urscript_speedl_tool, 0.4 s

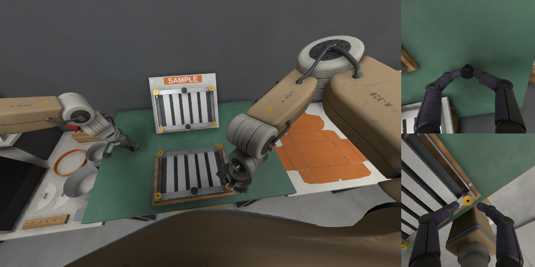R 113 523 140, 0 100 0, 84 0 -55, 34, tips 0 -25 146, 0 25 147. L -335 565 323, 3 98 18, -99 0 16, 19, tips 0 16 145, 0 -19 146. Base. Camera 608, 0 81 59, 100 0 0

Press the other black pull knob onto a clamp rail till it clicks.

speedl(in_tool([0.000, -0.002, -0.003, 0.00, 0.00, -1.83]), a=5) # right
rq_move(188) # right
set_thumb([0.000, 0.000, 0.000]) # right
set_index([0.000, 0.000, 0.000]) # right
speedl(in_tool([-0.055, -0.227, -0.070, 0.07, -0.01, 0.39]), a=5) # left
rq_move(247) # left
set_thumb([0.000, 0.000, 0.000]) # left
set_index([0.000, 0.002, 0.000]) # left
set_base([0.000, 0.000, 0.000])
